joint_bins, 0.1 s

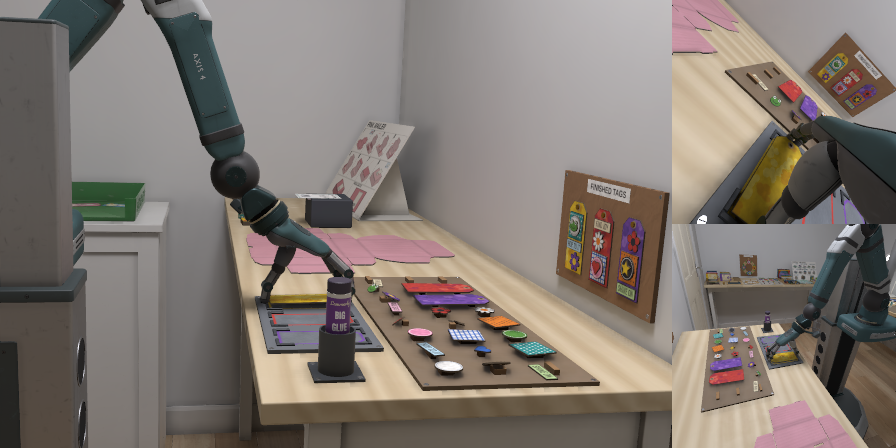R joints 90 27 133 -20 0, 77 -461 10, 0 -3 -100, 0 -100 3, 96, tips 15 -21 118, 21 112 121, 4 113 122. Torso joints 595. Base. Camera -1113 -295 343, 97 -17 -17, -17 -99 4

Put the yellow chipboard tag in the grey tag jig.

128 128 128 128 128 255 128 128 128 128 130 127 128 128 128 128 128 128 128
